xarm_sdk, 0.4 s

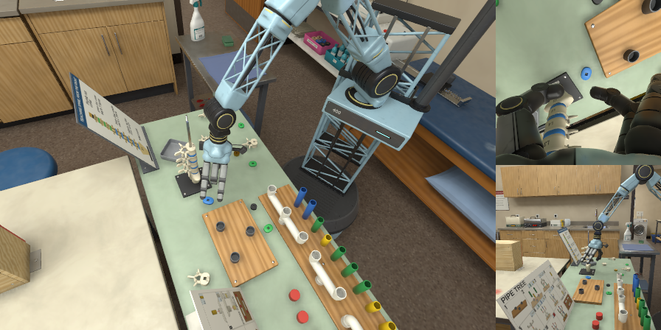R 685 -279 141, 11 3 -99, 82 56 11, 43, tips 0 -36 159, 30 124 158, 0 30 160, -30 121 161. Base. Camera 1106 129 934, -53 -34 -78, -62 78 8
arm.set_servo_cartesian([685.3, -278.7, 141.3, 173.7, 2.1, 124.4])
arm.set_gripper_position(238)
arm.move_thumb(0.0, -36.1, 159.0)
arm.move_index(30.3, 124.1, 157.6)
arm.move_middle(0.0, 29.9, 159.6)
arm.move_ring(-30.3, 120.6, 160.7)
base.move(0.0, 0.0, 0.0)

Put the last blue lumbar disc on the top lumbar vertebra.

arm.set_servo_cartesian([722.2, -272.4, 79.2, 173.8, 0.3, 110.6])
arm.set_gripper_position(248)
arm.move_thumb(0.0, -36.1, 157.8)
arm.move_index(30.3, 123.9, 156.8)
arm.move_middle(0.0, 31.4, 160.2)
arm.move_ring(-30.3, 124.7, 156.8)
base.move(0.1, 0.0, 0.0)
